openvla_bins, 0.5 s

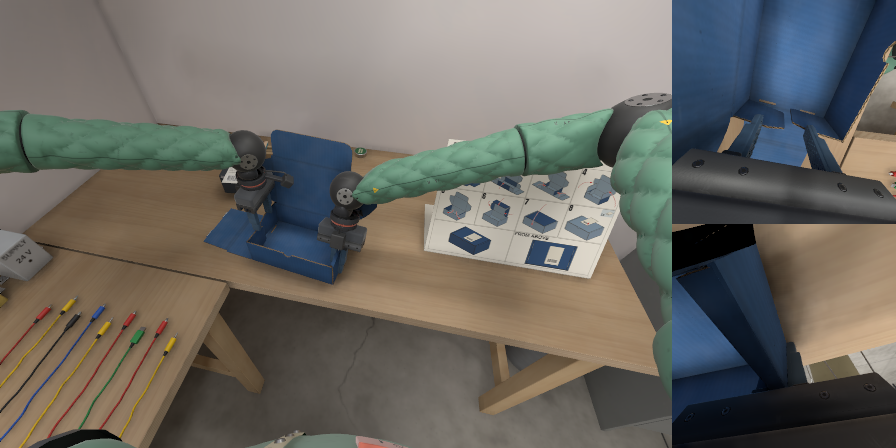R 3 110 752, -13 89 44, 94 25 -23, 9. L -198 -18 787, -1 67 74, -30 71 -64, 57. Base. Head 2 48. Camera 659, 0 -67 -74

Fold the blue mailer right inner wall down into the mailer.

128 124 124 127 128 127 14 128 128 129 128 128 128 140 128 128 128 128 128
